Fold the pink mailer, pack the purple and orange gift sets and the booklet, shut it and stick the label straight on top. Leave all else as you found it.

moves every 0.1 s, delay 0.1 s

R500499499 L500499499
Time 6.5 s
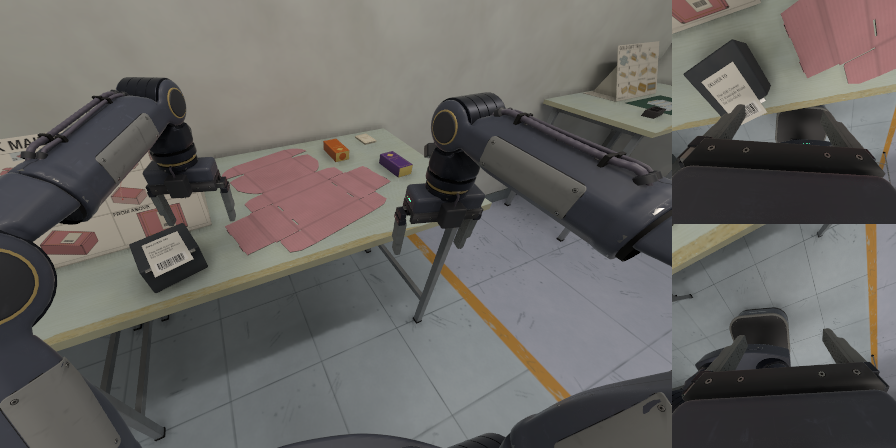C541 R542591338500600500599500513110e574537267 L430591357500600500599500513110e425543279

R500497499 L500497499
R500491499e500492501 L500491499e500492501
R500483499e500483501 L500483499e500483500
R500477499e500478501 L500476499e500478501
R500472499e499478501 L500472499e501478502
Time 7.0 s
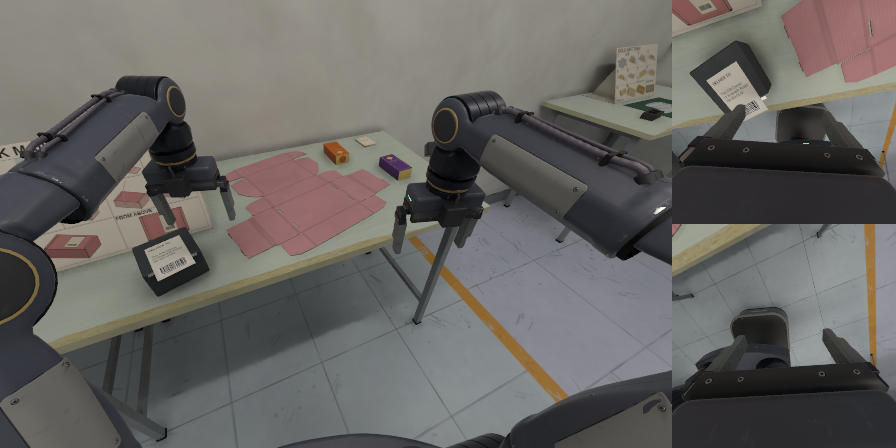C541 R542591338500600500599500513110e574539267 L430590357500600500599500513110e425545279

R500474499e499478501 L500474499e501479501
R500477499e500478501 L500477499e500479501
R500479499e500479501 L500479499e500479501
R500478499e500478501 L500479499e500479501
R500478499e500478501 L501478499e500478501
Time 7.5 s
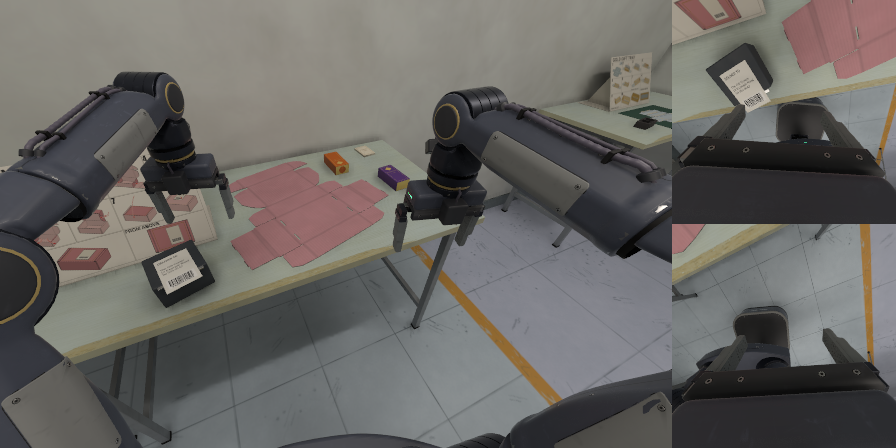C541 R542589338500600500599500513110e574539267 L430589357500600500599500513110e425545280

R500480499e500478500 L500480499e500478500
R500485499e500479500 L500484499e499479500
R500493499e500488500 Le499488500
hold
R500499499
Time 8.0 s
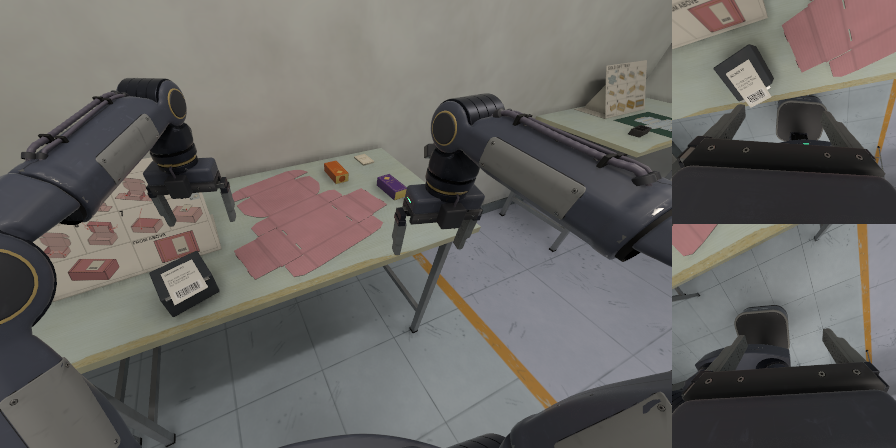C541 R542592338500600500599500513110e574537267 L430591357500600500599500513110e425543279

L500498499
hold
R499500501500500500460 L501500500500500500460
R495506513500500501460 L503511510500500499460
R490514528500500501460 L507524523501500498460
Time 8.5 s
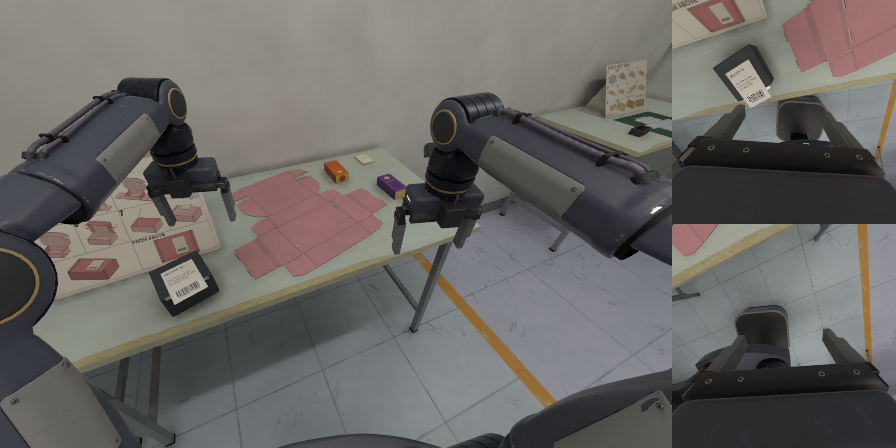C541 R541592339500600500599500513110e573537267 L430591357500600500599500513110e425543280

R485522541500500502500 L510535534501500497500
R482525548 L512541539501500496460
R481527552501500503460 L513545542501500496460
R481526552501500503462 L512543541501500496470
R480526553501501503500 L510536534501500497500
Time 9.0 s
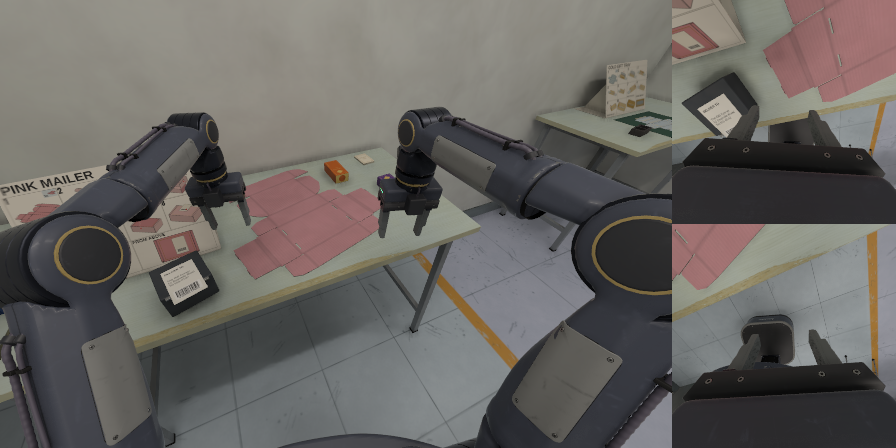C541 R533604362496600499599504513070e567541288 L436611376506600500599494513070e428553295

R480527553500501503500 L507527526
R481527551500500503500 L504513513
R482526550501500502500
R484521541
R488515530501500501500
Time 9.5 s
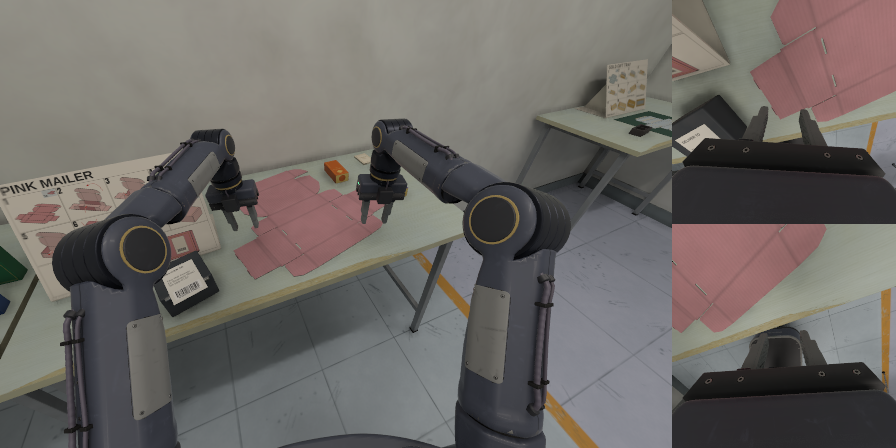C541 R523618389492600498599508512045e555555314 L438621386508600501599492513045e430563306

R494507516
R498502507 L500499499
R500499502
hold
R500500499
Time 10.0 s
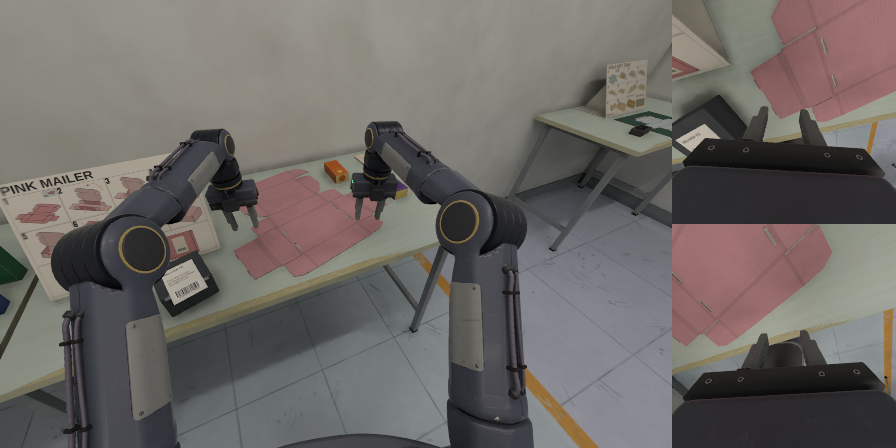C541 R521621396491600499599509513045e550563322 L438621386508600501599492513045e430563306

hold
hold
hold
R500499498 L500499498
R500498498 L500498498
R500498498 L500498498
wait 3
B502496503
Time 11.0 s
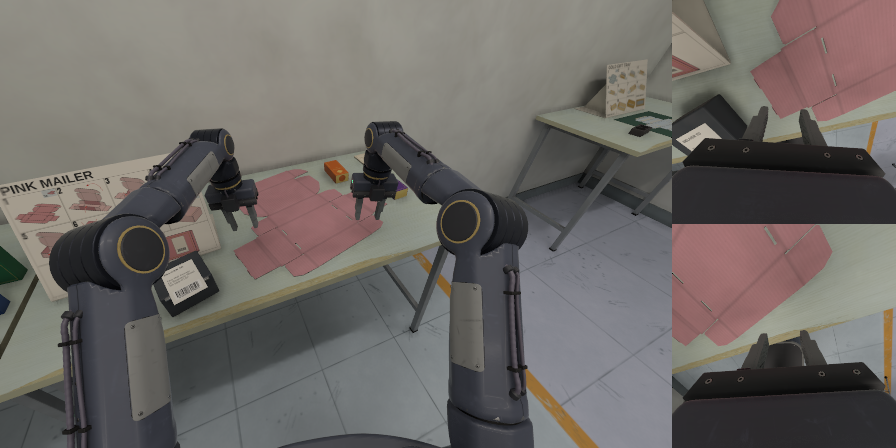C541 R521621396491600499599509513045e551563322 L438621385508600501599492513045e430562306

B506490509
B510481516
B514473522
B519465529
B523459535
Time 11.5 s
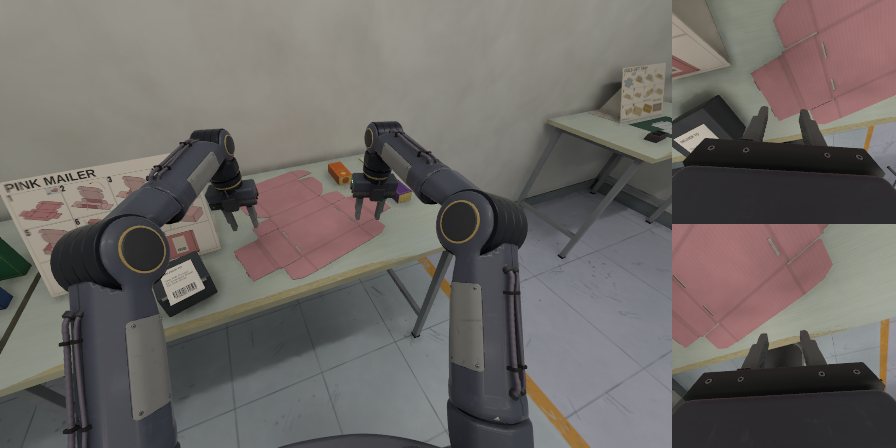C541 R521621396491600499599509513045e551563322 L438621386508600501599492513045e431563306

B527452541
B530448544
B532444548
B535441551
B536439553
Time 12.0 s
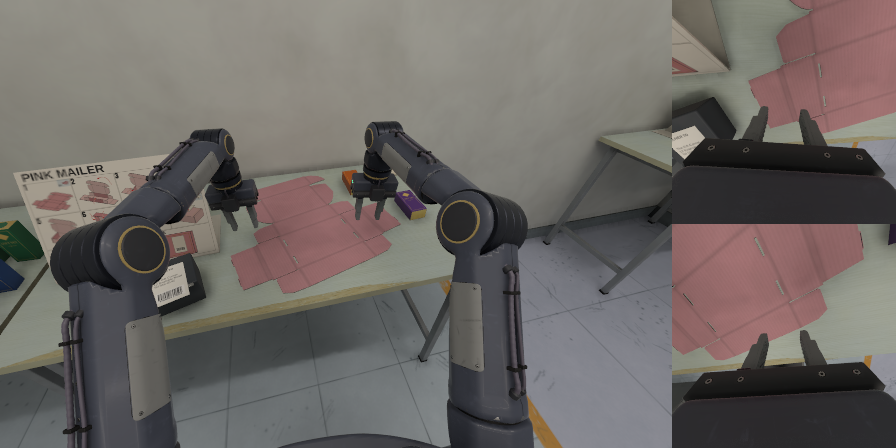C541 R521621396491600499599509513045e551563322 L438621386508600501599492513045e430563306

B537437554
B535438552
B535439552
B533442550
B531446547
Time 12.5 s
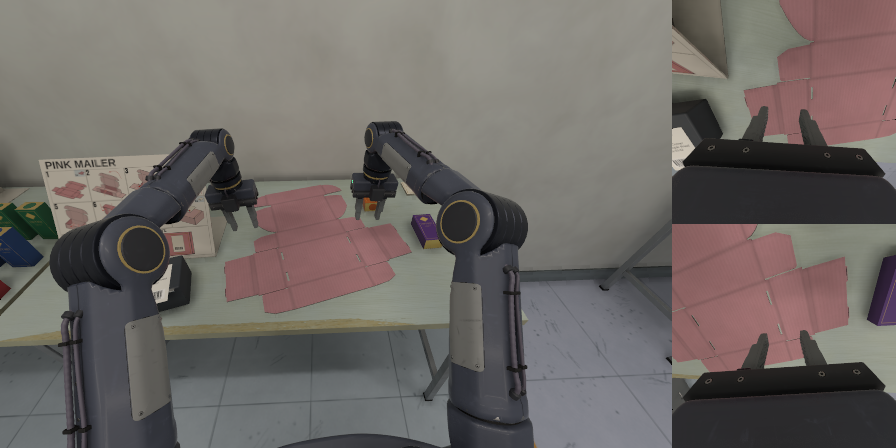C541 R520621396491600499599509513045e550563322 L438621385508600501599492513045e430562306

B529449543
B526455538
B522461533
B518468527
B513475521
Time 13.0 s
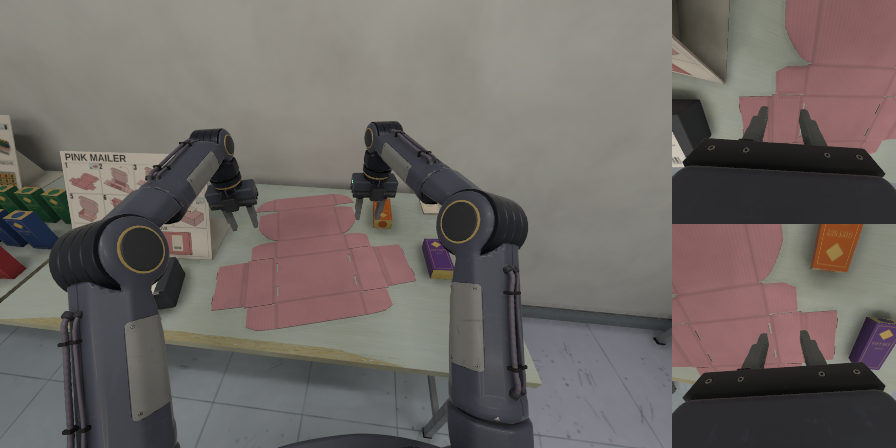C541 R520621396491600499599509513045e550563321 L438621385508600501599492513045e430562305

B509484514
B504492507
hold
hold
hold
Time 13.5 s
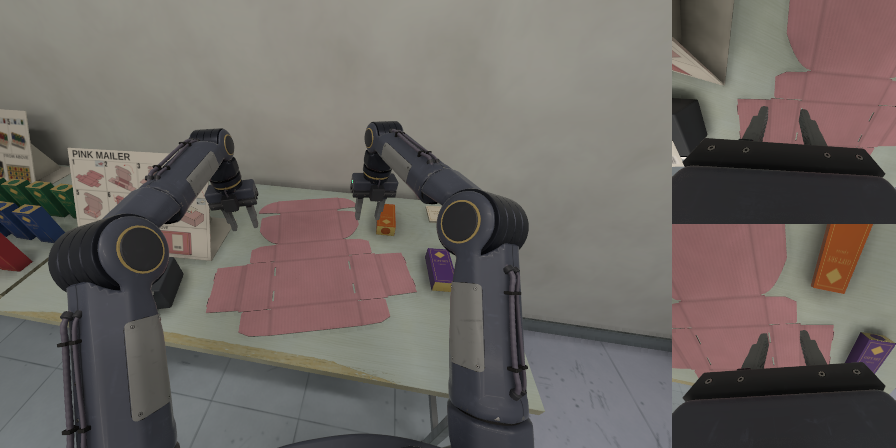C541 R520621396491600499599509513045e550563321 L438621385508600501599492513045e430562306

hold
R501512500 L501512500
R502524500 L502524501500501500500
R502531501500501500500 L502531502
R502531500 L502531502
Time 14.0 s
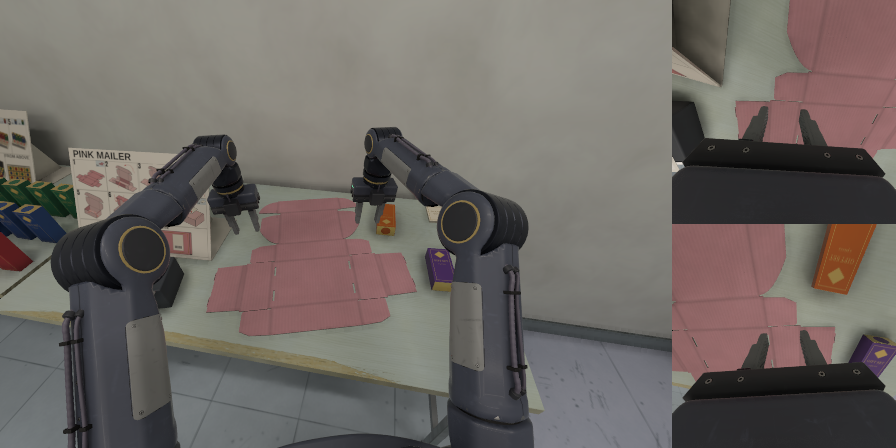C541 R521626396491600499599509513045e551564322 L439626386508600501599492512045e430563307

R501535499 L501536501
R501540499 L501541499
R500537499 L500537499
R500528499 L500528499
R501518499 L500519499
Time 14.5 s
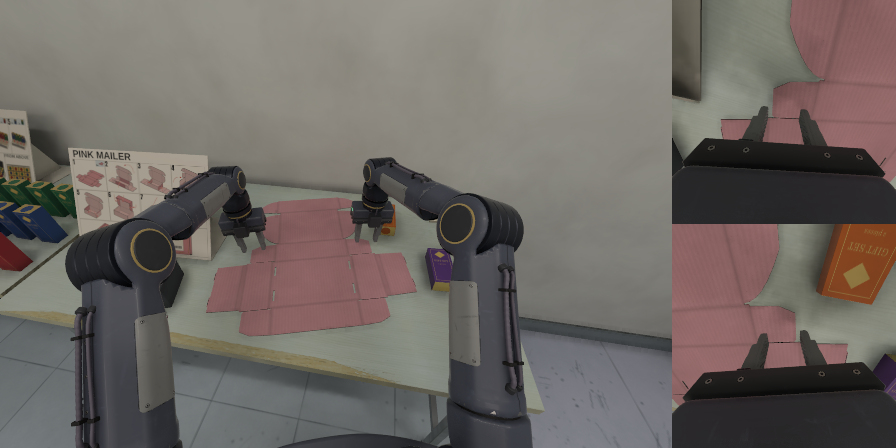C541 R521645396491600499599509512045e552568325 L439645386508600501599492512045e429568310

R500512499 L500512499
R500507499 L500507499
R500504499 L500504499
hold
hold
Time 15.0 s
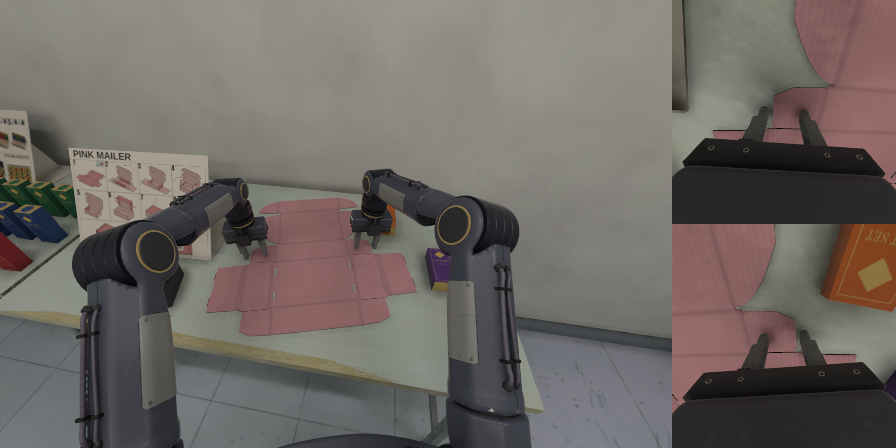C541 R521651396491600499599509512045e553569326 L439651387508600501599492512044e429569311

R497502499 L503502499500500499500
R494502499 L506501499
R492501498 L509501500
R490500498 L510500500
R492495498 L508495500
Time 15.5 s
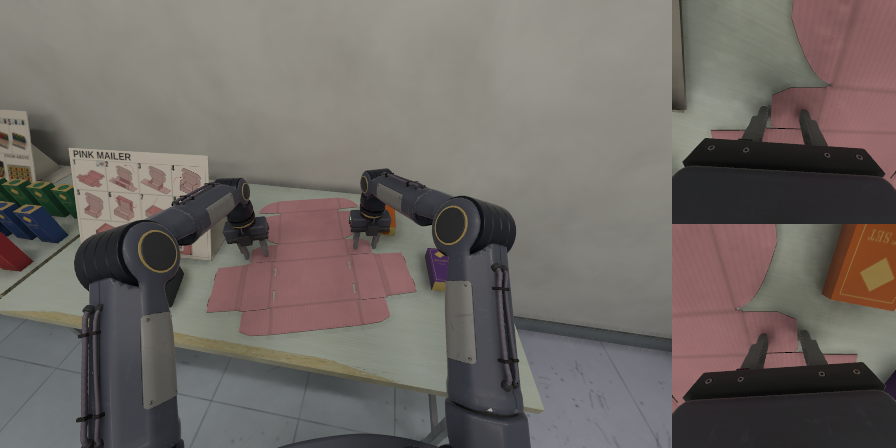C541 R520651396492600499599508511046e551570327 L440651387508600501599492512046e429570311

R494489498 L507490499
R493483498 L508483499
R491480498 L510480500
R487479497 L513479500
R484480497 L516480501
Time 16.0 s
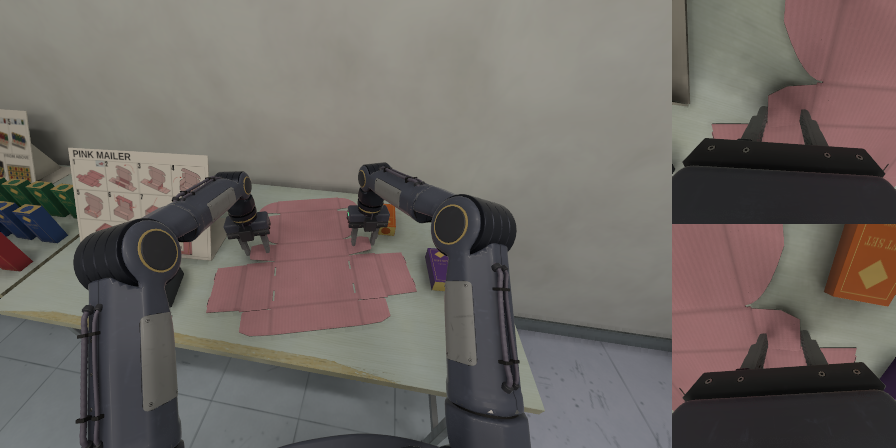C541 R519646396493600499599507511047e550568325 L442646387507600501599493512047e430568310

R481481497 L519481501500501497500
R479483496499499505500 L522483501500501495500
R477486496499499509500 L524486502501501491500
R475488496498500514500 L525488502502501487500
R473491496498500517500 L527491502502500483500
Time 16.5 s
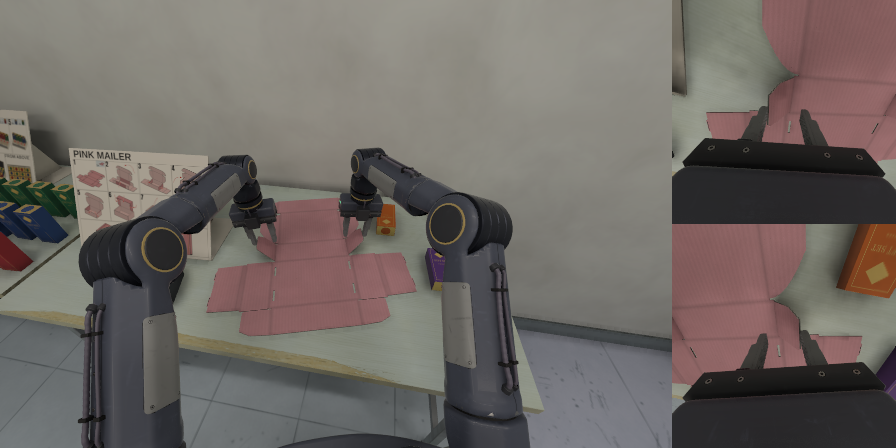C541 R512636396488599499599512511047e548566324 L449636388512599501599488512046e433566310

R473496496498499518500 L527495502502500482500
R474500496498499518500 L527500502502500482500
R475504496497500517500 L526504502502501482500
R477509496498500515500 L524509502501500484500
R479515497499500512500 L520515501501500488500
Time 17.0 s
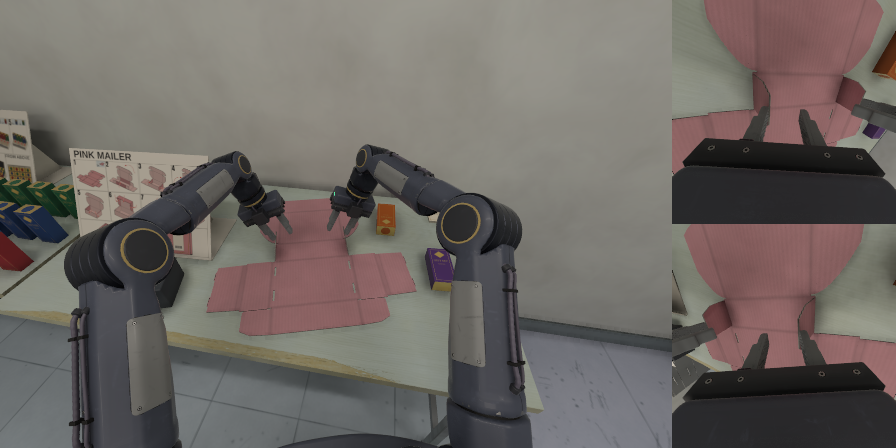C541 R498632394460592495591540511044e553568326 L462632390540592505591460510043e428568310

R483520497 L517520500
R489526497500500503500 L512526499
R494527498 L507527500
R497522499 L503521500
R499511499 L500511499
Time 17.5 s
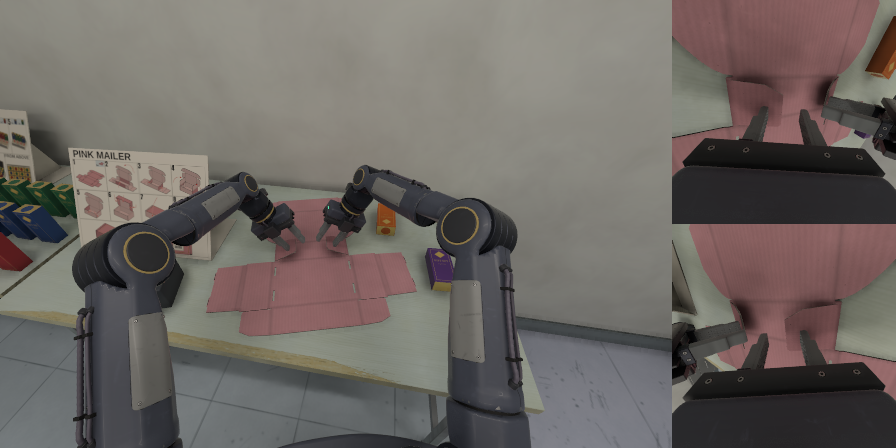C541 R491644393450587494586550510045e554573328 L470643390549587506586450510044e426572312

hold
hold
hold
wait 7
R509487499500500498500 L491487497499500502500
R518472501500500495500 L481472496499500504500
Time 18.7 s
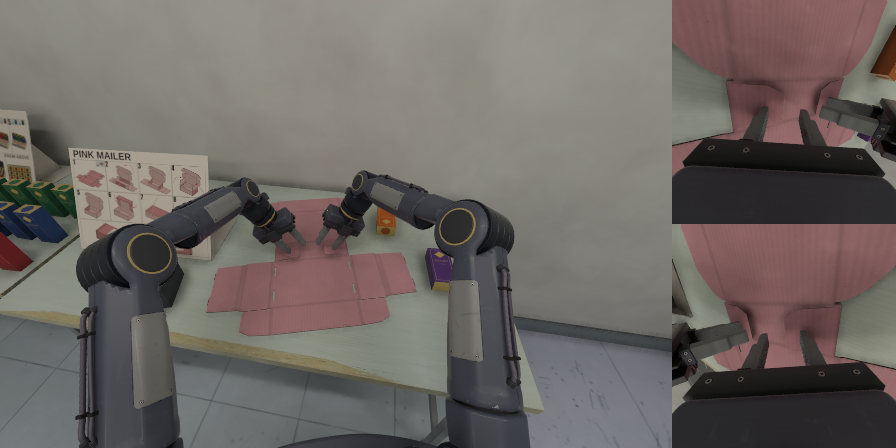C541 R491646393450587494586550510045e554573329 L470646391549587506586450510044e426573313

R529464502501500492500 L471464496499500508500
R536469501502500488500 L464468493499500512500
R546476497502500484500 L457477487498500516500
R550483491502500482500 L454483479498500518500
R550494482501500485500 L456494471498500515500
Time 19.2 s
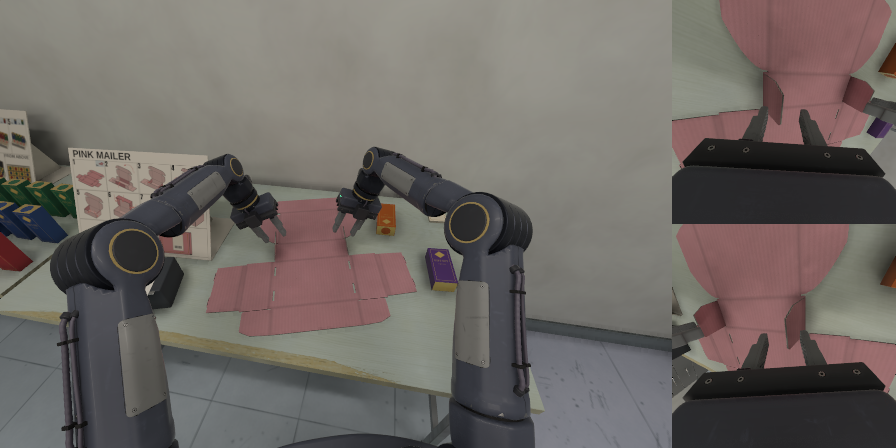C541 R507632393466594496593534511045e555565323 L454632387534594504593466511045e426565307

R545503476501500490500e520482480 L461503467499500510500
R545508474501500492500 L462509465499500508500
R545510473501500493500 L462510464499500507500
R550520470500500493500 L458520459499500507500
R552530468500500493500 L456530457499500507500
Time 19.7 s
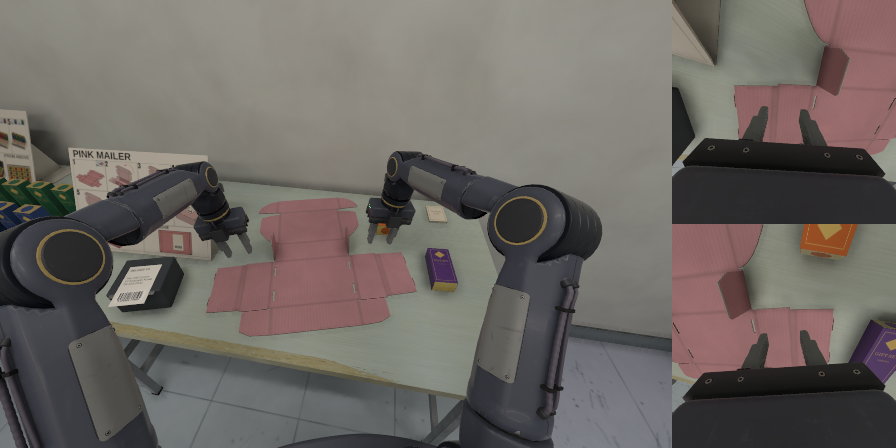C541 R531633383485599499598515511045e564555311 L433633371515599502598485512045e421554294

R536530477 L470530469
R518525487500499498500 L486525484
R505516496 L496516495
R501509498 L499509498
L500502499500500501500
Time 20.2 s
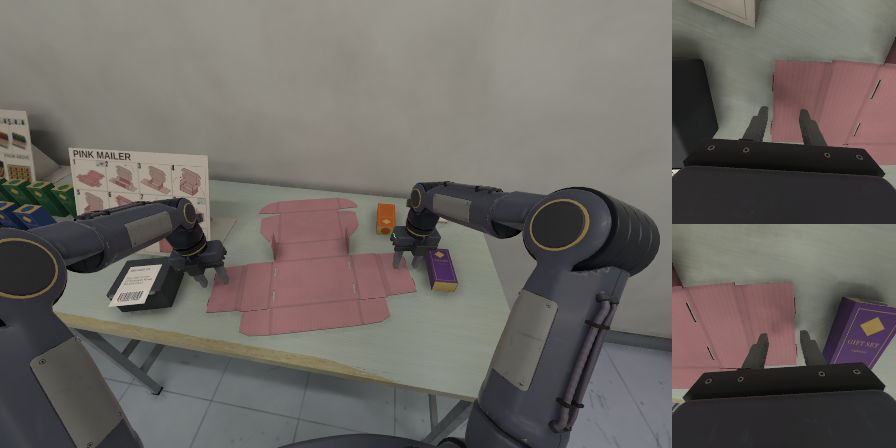C541 R547647373491600499599509512045e571553306 L420647358509600501599491512045e416552288

hold
hold
hold
hold
R500507500 L501507498
R500514501 L502514498
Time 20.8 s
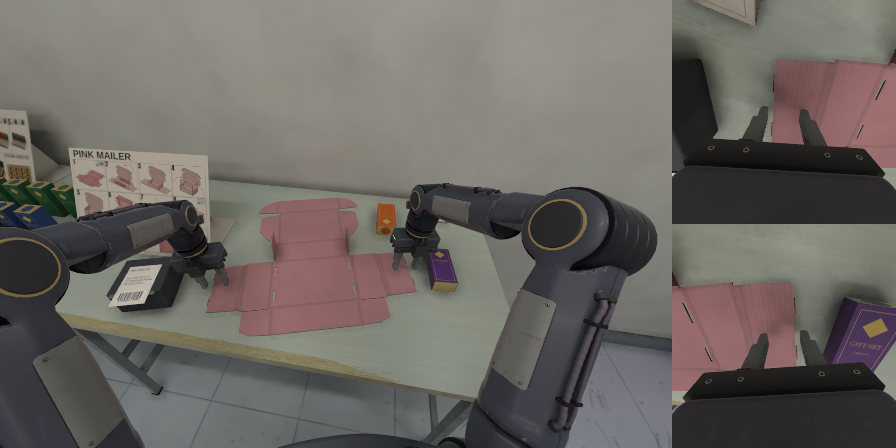C541 R547647373491600499599509512045e571553306 L420647358508600501599492512045e416552288

R498512500 L504512499
R495504499 L506504499
R492501498 L508501499
R490500498 L509500500
R492495498 L507495500
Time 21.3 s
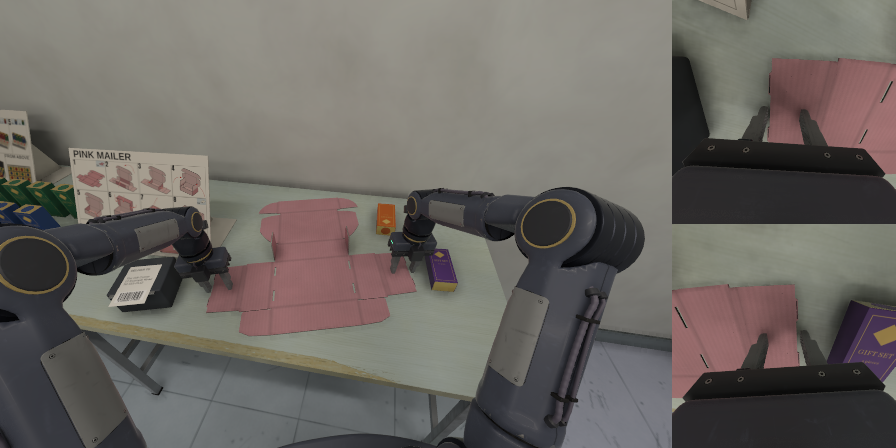C541 R546651373492600499599508512046e570554309 L421651358508600501599492512046e416553290

R495490499 L506490500
R495486499 L506486500
R494484499 L507484500
R492484498 L508484501500500498500
R491484498 L510484501
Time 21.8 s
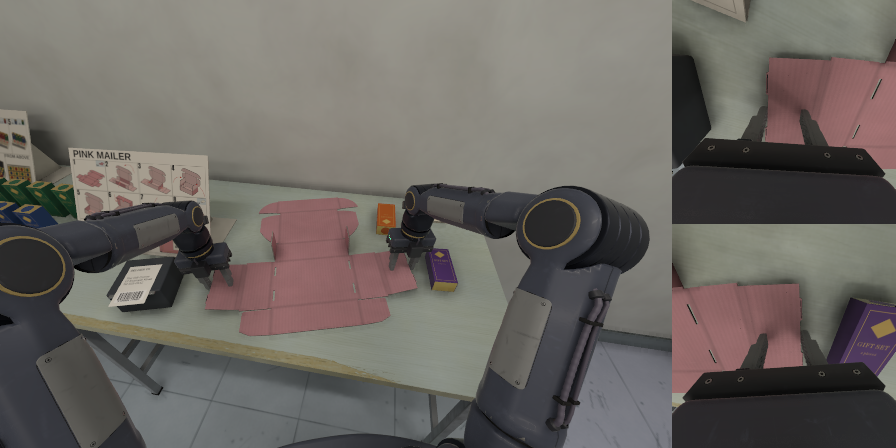C541 R544647373493600499599507512047e569553307 L423647358507600501599493512047e417551288

R489484498 L512485501
R487484498 L514485501
R484484498500499503500 L516485501501500498500
R482485497500499504500 L518485501501500496500
R479487497500500509500 L521486502501500491500
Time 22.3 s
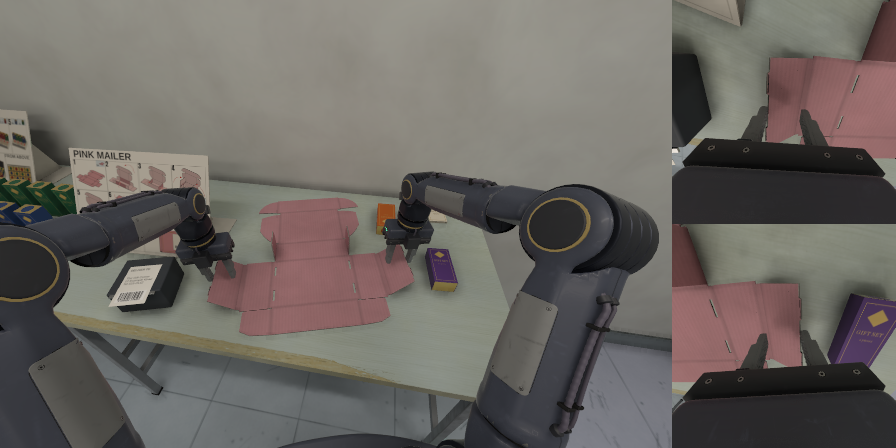C541 R541639373492600499599508512047e568550305 L427639359507600501599492513047e419549286

R477489497499500513500 L524489502502501486500
R474492496498499517500 L526492503502501483500
R471495496497499518500 L528495503502500482500
R471500496497500518500 L529499503502500483500
R474503496498500516500 L526503503502500485500
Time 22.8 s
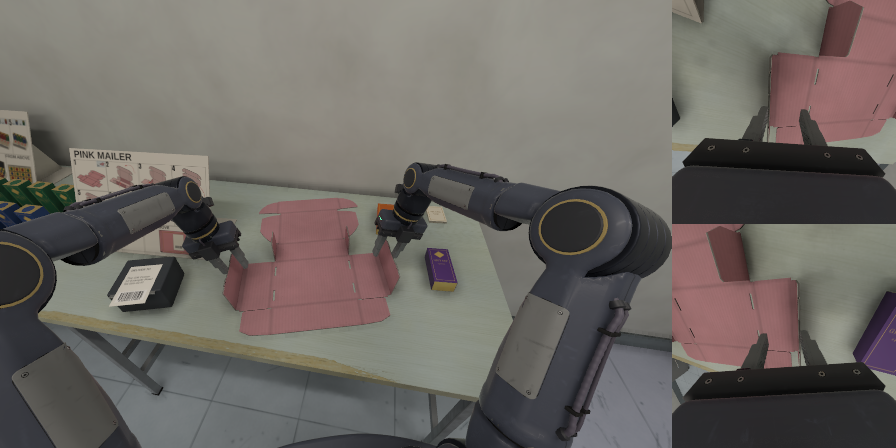C541 R530632372472596497595528512045e570551304 L437632360528596504595472512045e416549285

R484504497499500510500 L517504502501500490500
L506504500501500495500
R499503499
hold
L501498499
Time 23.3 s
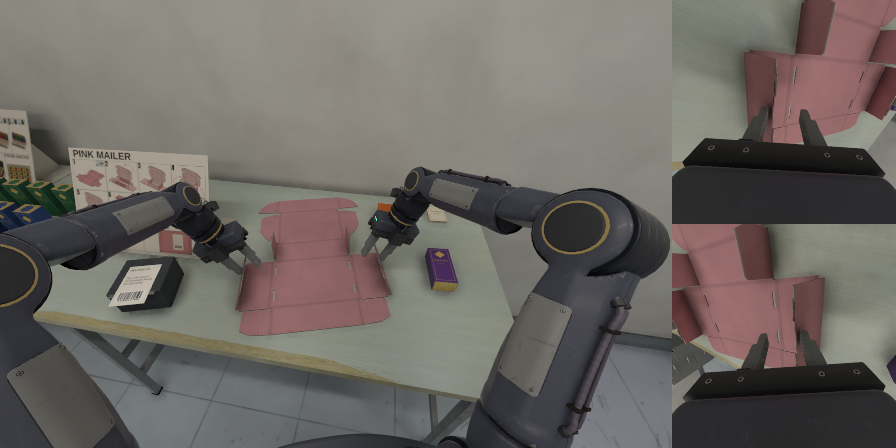C541 R523633371459591495590542511045e572552304 L444633361542591505590458512045e414551285

hold
hold
hold
R500500499 L501500499
R500501499
hold
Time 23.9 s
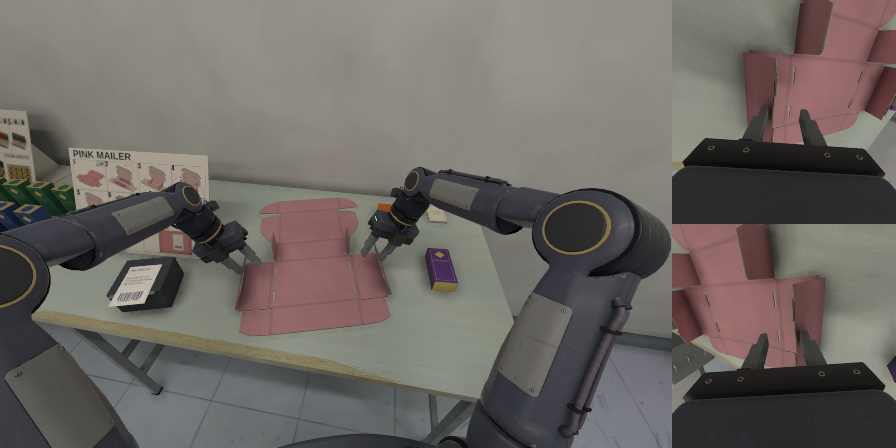C541 R523633371458591495590542511045e572552304 L445633361542591505590458511045e414551285

hold
hold
R529499498502500486500 L472499491498500514500
R553497493503500473500 L449497481497500527500
R544491474503500477500 L463492465497500523500
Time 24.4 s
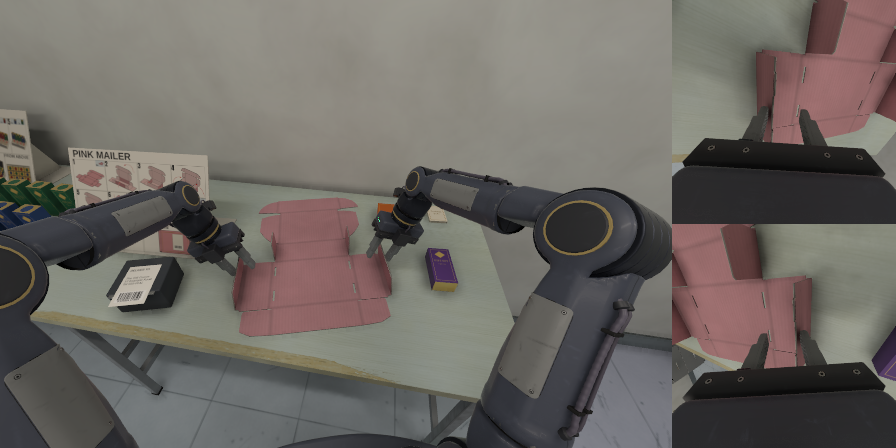C541 R530633370470595496595530512045e572551303 L437633358530595504594470512045e415550284

R516492456502500487500 L495493453498500513500
R489509443501500492500 L525509448499500508500
R474528443500500493500 L539528451499500507500
R476537463500500496500 L532537469499500504500
R485534484 L519534487
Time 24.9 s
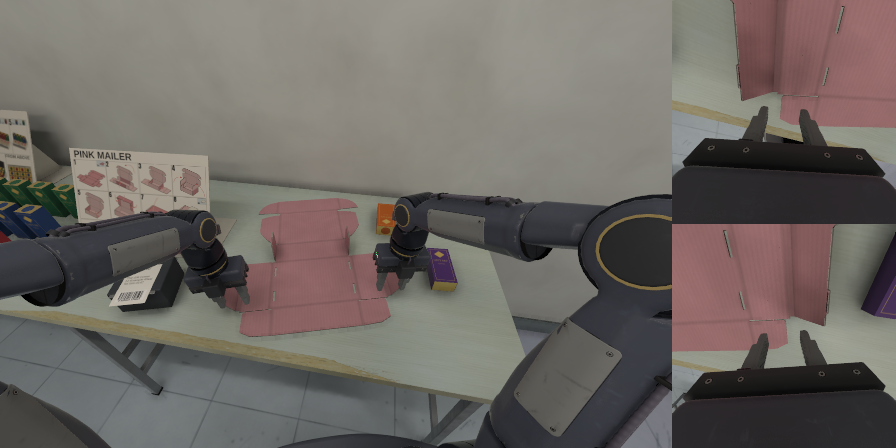C541 R531639347491600499599509513045e570542289 L443639336509600501599491512045e420541270

R493522495 L508523497500500500500
R497510498 L502510499
L500502499
hold
R501500499
hold
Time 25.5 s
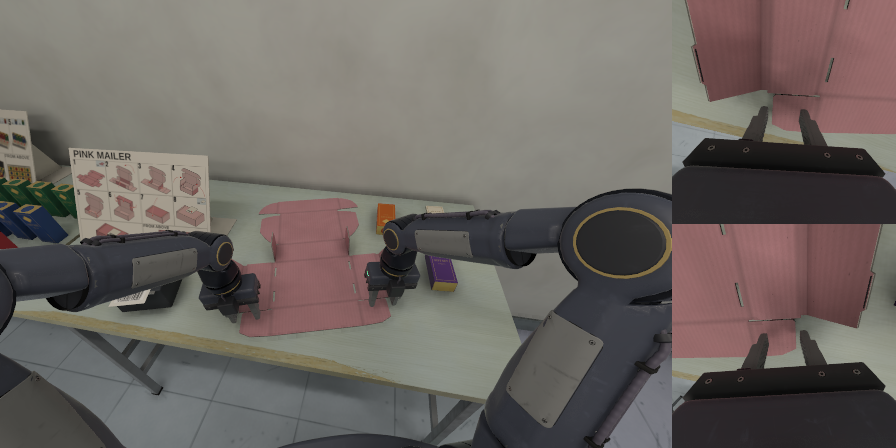C541 R528647345491600499599509512045e568543292 L446648335509600501599491512045e422542274

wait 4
L499499499
hold
hold
hold
R500507499 L500507499
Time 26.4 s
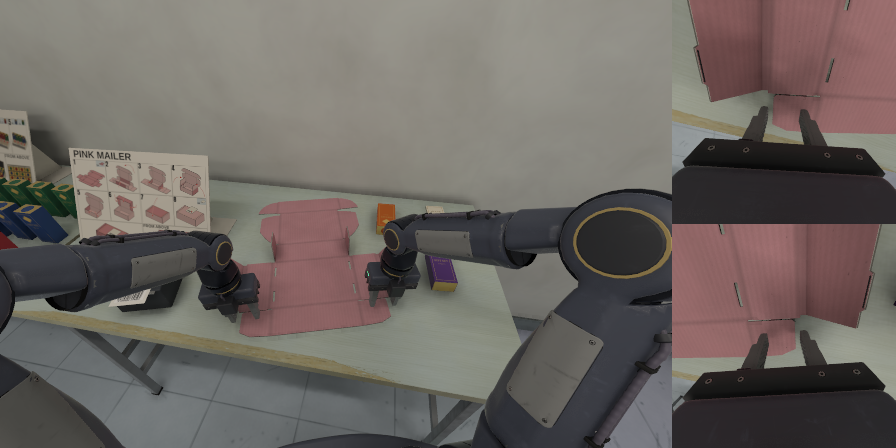C541 R528648345491600499599509512045e568543292 L445647335509600501599491512045e422542274

R499514498 L501514499
R497512498 L503512499
R495504498 L506505499
R492501498 L508501500
R490500498 L510500500
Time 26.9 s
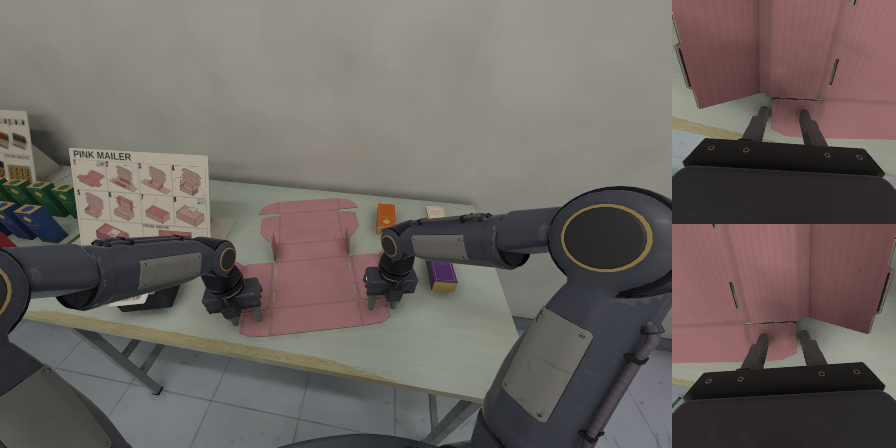C541 R527651345492600499599508512046e567544295 L446651335508600501599492513046e422543277

R492496498 L507496500
R494490499 L506490499
R493484499 L507484500
R491480498 L510480500
R487480498 L513480501
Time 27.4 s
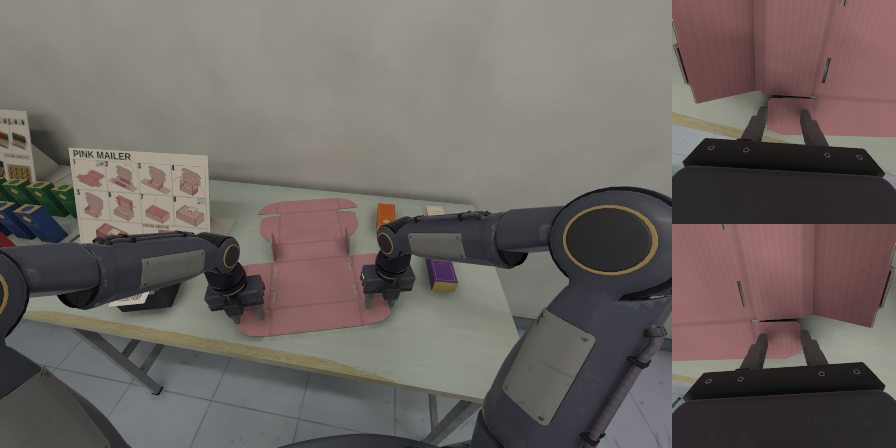C541 R526648344493600499599507512048e566543293 L448648335507600501599493513047e423542275

R484480498 L516480501
R481482497500500503500 L519482501500501497500
R479483497500500505500 L521484502501501495500
R476485497499500510500 L523486502501501490500
R475488496498499514500 L525488502502500486500
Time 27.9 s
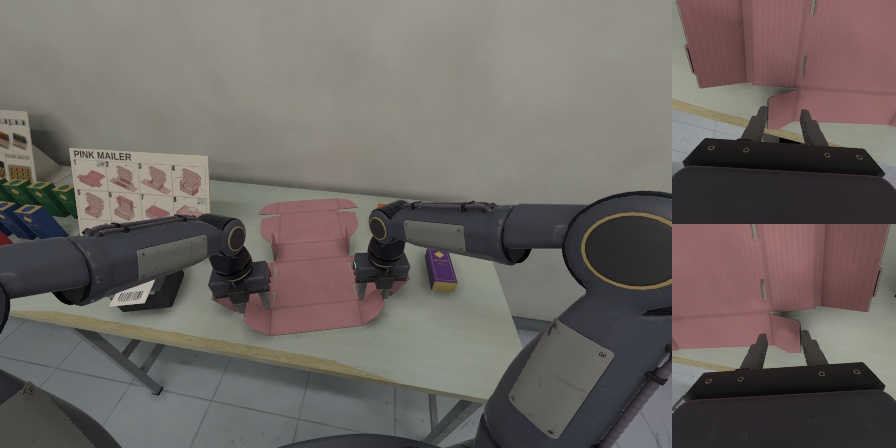C541 R520638344492600499599508512047e566541290 L453638336508600501599492512047e424540272

R474492496498499517500 L526492502502500483500
R473496496498500519500 L527495502502501481500
R473500496498500519500 L527500502502501481500
R474505496498500518500 L526504502502500482500
R477510497498500515500e508508513 L523509502501500485500
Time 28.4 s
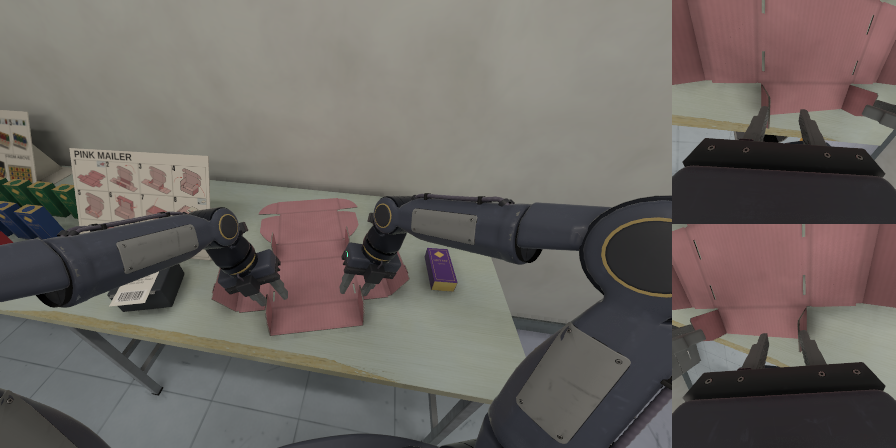C541 R507632342466594496593534511044e569542289 L466632338534594504593466511044e421541270

R480515497498500512500 L521515502501500488500
R483519498 L517520501e494509517
R489526497501500503500 L511527499501500497500
R493527498 L506527499
R498521499 L503520500
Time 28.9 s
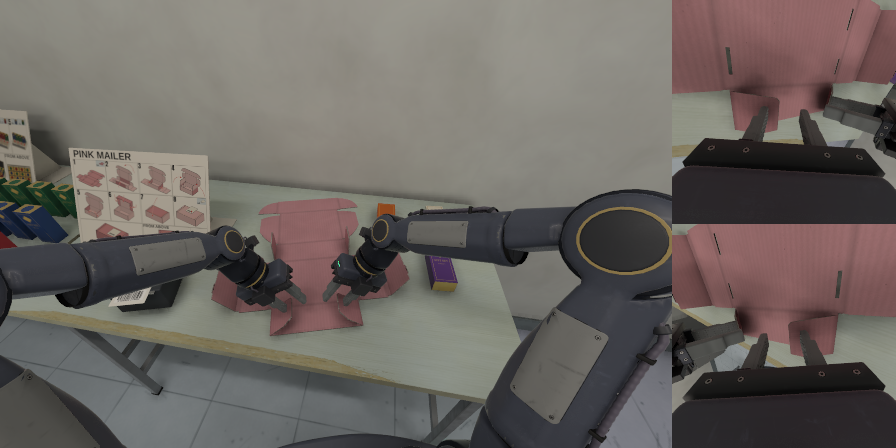C541 R498641341451587494586550510045e570546296 L475641338549587506586450511045e418545277

R500512499 L501511500
R500504499500500500500 L500504499
hold
hold
hold
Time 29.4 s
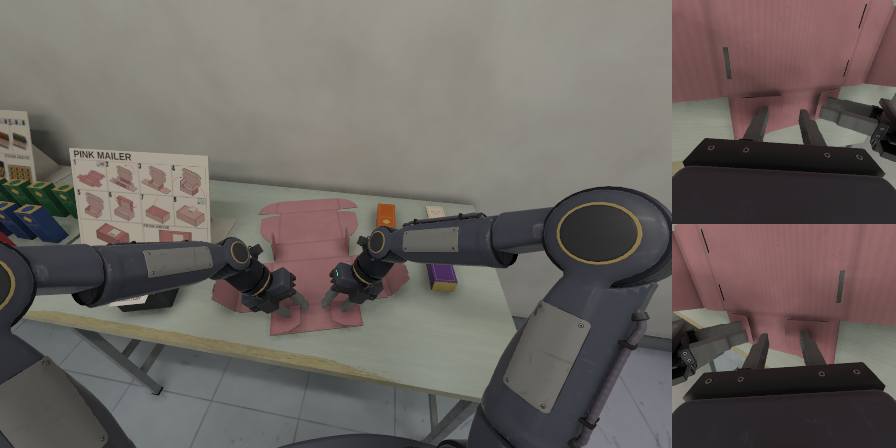C541 R497646341451587494586550510044e569547300 L476646339550587506586450510044e418547281

R500502499
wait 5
R509487500500500498500 L492487498500500502500
R516471501500500496500 L484471497499500504500
R517458501501500492500 L484458497499500508500
R511457501502497488535 L487457497500502512540
R502472505506486489500 L490471497504514512540
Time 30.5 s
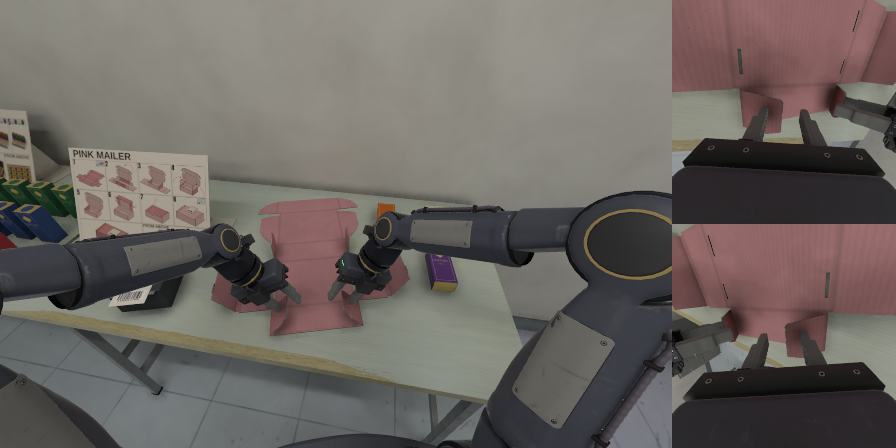C541 R502636341456590495589544511045e570543292 L471636338544590505589455511045e419543273

R494489509509474491500 L491488497507526510540
R489499512511467492500 L492497498509533509540
R488499512511465493500 L492498498509534509540
R489498511511465493500 L492498497510535509540
R488499512511465493510 L491498497509535509530
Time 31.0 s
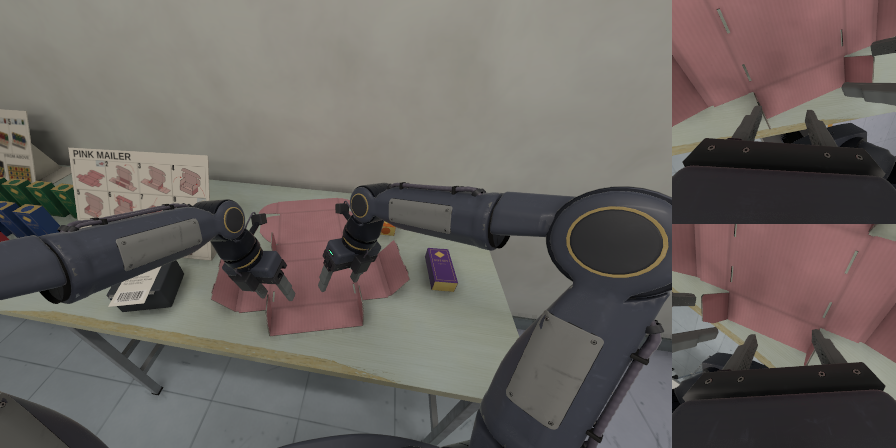C541 R500629346474596495580525554080e565544296 L467628337528596502591474467070e420541270

R485505516509466493500 L486500495507534509500
R482510520506465493500 L479503494504535509500
R481513522505465493500 L475505494503535510500
R481513522505465492500 L475504494503536510500
R481512522505464492500 L475504493503536510500
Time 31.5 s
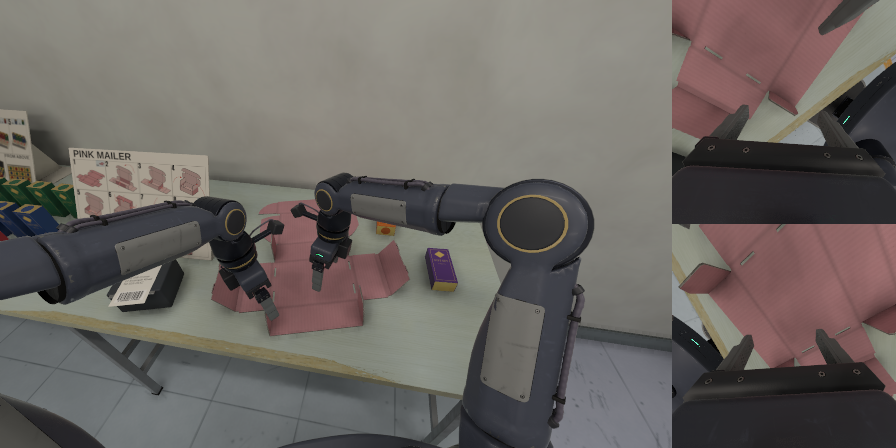C541 R492632356489599496532507594090e555551309 L458629335513599500554493416100e419541269

R481515521504467493500 L477507495502533509500
R488528514503479495500 L489525499501522506500
R496539505502492498500 L503541502
R501530500 L510535502
R502514499 L510519501
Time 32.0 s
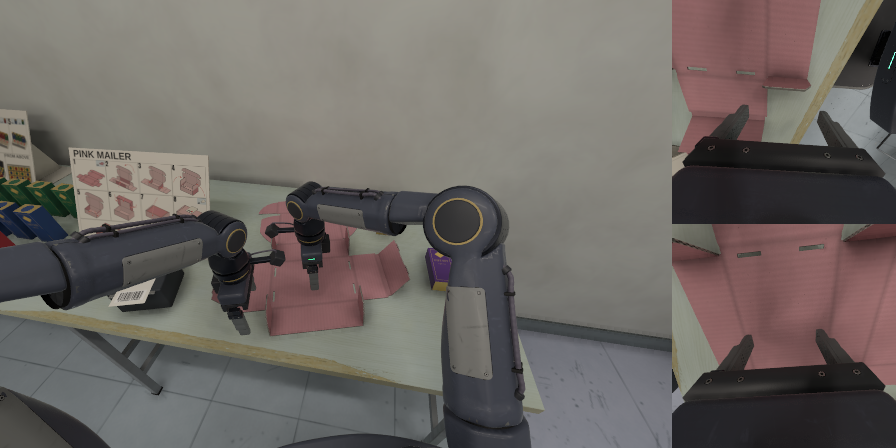C541 R484645364501600500488500599090e544561320 L450639334500600499512499401100e418543273

R500502499 L507506500
R500501499 L504503500
L502501500
hold
hold
